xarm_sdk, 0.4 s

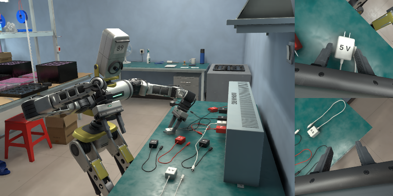R 450 -351 205, 53 -11 -84, -20 -98 0, 54. L 382 162 33, -31 -40 -86, -79 61 0, 53. Base. Camera 1126 -1007 605, -60 76 -27, 79 61 -3
right.set_servo_cartesian([449.9, -350.9, 205.0, -179.8, -32.8, -11.7])
right.set_gripper_position(416)
left.set_servo_cartesian([382.2, 161.7, 33.3, -180.0, -30.2, -127.8])
left.set_gripper_position(411)
base.move(0.0, 0.0, 0.0)

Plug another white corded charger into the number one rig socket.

right.set_servo_cartesian([449.9, -351.0, 204.9, -179.8, -32.8, -11.7])
left.set_servo_cartesian([394.2, 150.9, 30.6, -179.8, -30.1, -127.7])
